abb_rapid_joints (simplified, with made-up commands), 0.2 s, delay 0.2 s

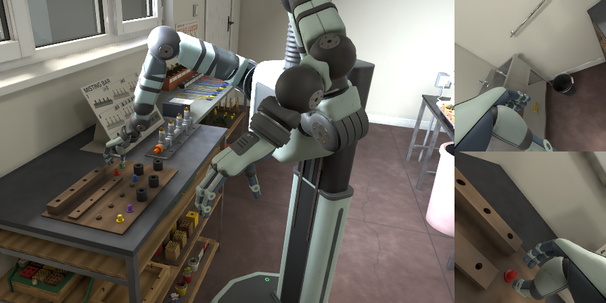R joints 118 -1 -23 111 4 22 41, 484 -399 56, 2 -3 -100, 71 -70 4, 29, tips 13 19 105, 20 60 105, 5 60 105, -8 34 55. L joints 160 -14 -62 125 -56 -16 -18, 407 353 344, 0 0 -100, -100 0 0, 81, tips 13 10 103, 18 -89 104, 3 -89 105, -11 -90 102. Torso joints 709. Base. Camera 631 789 662, -40 -81 -43, -91 42 5
T_ROB_R: MoveAbsJ [117.6,-1.3,-22.8,110.7,4.1,22.3,41.0], v10, fine, tool0;
T_ROB_R: g_MoveTo 28.9;
T_ROB_R: Set_thumb [12.7,18.7,104.6];
T_ROB_R: Set_index [19.7,60.4,105.1];
T_ROB_R: Set_middle [5.0,59.9,105.1];
T_ROB_R: Set_ring [-8.2,34.0,55.4];
T_ROB_L: MoveAbsJ [160.3,-14.1,-61.7,125.1,-56.3,-15.9,-17.7], v10, fine, tool0;
T_ROB_L: g_MoveTo 80.6;
T_ROB_L: Set_thumb [12.6,10.3,103.3];
T_ROB_L: Set_index [17.8,-89.0,104.3];
T_ROB_L: Set_middle [3.4,-89.5,105.3];
T_ROB_L: Set_ring [-10.6,-90.1,102.1];
Set_torso [709.0];
Set_base [0.0,0.0,0.0];

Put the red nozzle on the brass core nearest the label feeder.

T_ROB_R: MoveAbsJ [113.4,-1.4,-22.8,108.6,4.4,24.0,43.0], v100, fine, tool0;
T_ROB_R: g_MoveTo 15.3;
T_ROB_R: Set_thumb [12.7,25.0,104.6];
T_ROB_R: Set_index [19.7,53.8,105.1];
T_ROB_R: Set_middle [5.0,51.7,105.1];
T_ROB_R: Set_ring [-8.2,34.2,54.6];
